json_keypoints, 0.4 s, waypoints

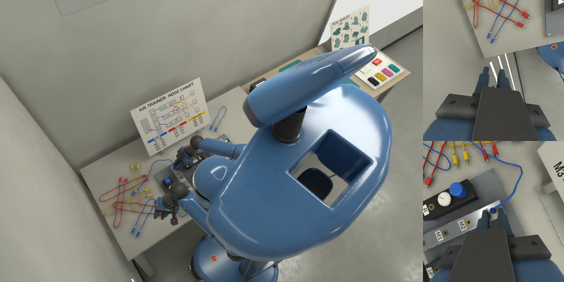R 511 51 61, 22 49 -84, 91 -41 -1, 22. L 294 325 256, 19 41 -89, -60 -67 -43, 22. Base. Camera -149 500 1586, 36 -39 -85, -70 -72 4
{"right": {"points": [485.7, -8.6, 162.1, 492.5, 59.3, 61.1, 530.5, 42.4, 60.9]}, "left": {"points": [271.5, 276.3, 363.6, 281.6, 311.0, 247.3, 306.7, 339.2, 265.4]}, "base": [0.0, 0.0, 0.000]}

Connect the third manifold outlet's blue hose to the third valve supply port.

{"right": {"points": [485.1, -7.4, 249.4, 478.4, 27.9, 133.0, 516.4, 11.0, 133.1]}, "left": {"points": [398.3, 251.3, 346.3, 385.6, 310.2, 240.5, 420.6, 328.3, 254.6]}}
